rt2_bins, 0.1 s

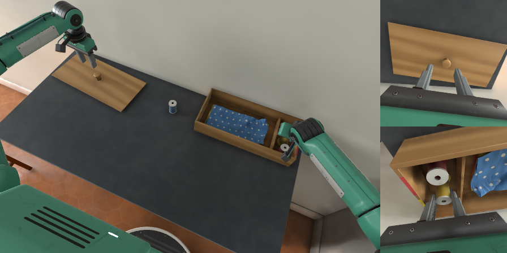R 710 -338 916, 48 1 -88, -1 100 0, 30. L 659 503 991, 1 0 -100, 12 99 0, 46. Base. Camera 134 -127 1706, 49 16 -85, 38 -92 5

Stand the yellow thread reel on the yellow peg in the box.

0 128 128 126 128 128 128 194 128 128 128 128 128 128 149 128 128 128
